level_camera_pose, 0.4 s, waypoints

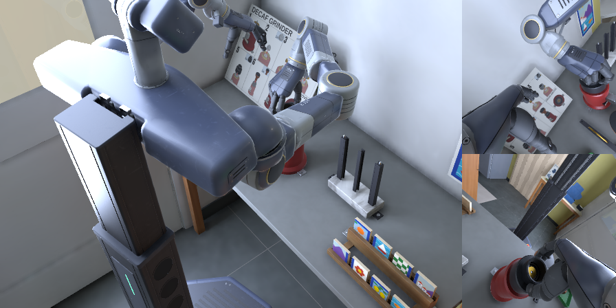R 87 1002 1129, 0 100 0, -75 0 -66, 52, tips 15 11 125, 24 78 126, 6 78 125, -10 40 66, -22 39 60. L -30 888 1281, 0 100 0, -97 0 -26, 96, tips 15 12 123, 21 -106 124, 4 -106 125, -13 -107 122, -28 -104 102. Base. Camera 1981, -6 72 69, 100 8 0
R522750532500600500425500434052t500500500i500500500m500500500r500500500l500500500 L492722570500600500403500474096t500500500i500500500m500500500r500500500l500500500 B500500500

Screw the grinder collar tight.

R522751532501600500411501454034t503541489i498479495m500480494r500500495l502500496 L493722570 B500501500
